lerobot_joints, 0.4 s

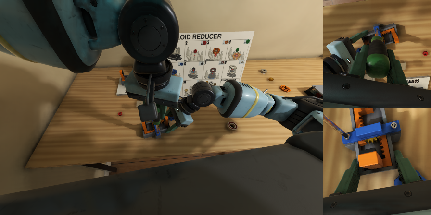R joints 88 46 -75 119 87 -60 148, 404 -64 22, -9 61 -79, 99 13 0, 56. L joints 145 10 -96 110 114 -81 72, 362 -22 203, -1 0 -100, 41 91 0, 29. Torso joints 376. Base. Camera 196 -12 466, 56 -9 -82, -16 -99 0
{"right_j1.pos": 88.3, "right_j2.pos": 45.6, "right_j3.pos": -75.5, "right_j4.pos": 119.0, "right_j5.pos": 86.9, "right_j6.pos": -59.8, "right_j7.pos": 147.6, "right_grip.pos": 51, "left_j1.pos": 145.2, "left_j2.pos": 10.5, "left_j3.pos": -96.0, "left_j4.pos": 110.3, "left_j5.pos": 114.2, "left_j6.pos": -80.8, "left_j7.pos": 71.9, "left_grip.pos": 26, "t1.pos": 375.8, "forward.pos": 0.0, "left.pos": 0.0, "turn_left.pos": 0.0}

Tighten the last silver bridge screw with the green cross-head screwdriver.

{"right_j1.pos": 88.3, "right_j2.pos": 45.6, "right_j3.pos": -75.5, "right_j4.pos": 119.0, "right_j5.pos": 86.9, "right_j6.pos": -59.9, "right_j7.pos": 147.5, "right_grip.pos": 42, "left_j1.pos": 138.7, "left_j2.pos": 11.2, "left_j3.pos": -90.6, "left_j4.pos": 110.5, "left_j5.pos": 109.2, "left_j6.pos": -86.7, "left_j7.pos": 19.8, "left_grip.pos": 0, "t1.pos": 375.8, "forward.pos": 0.1, "left.pos": -0.1, "turn_left.pos": 0.0}
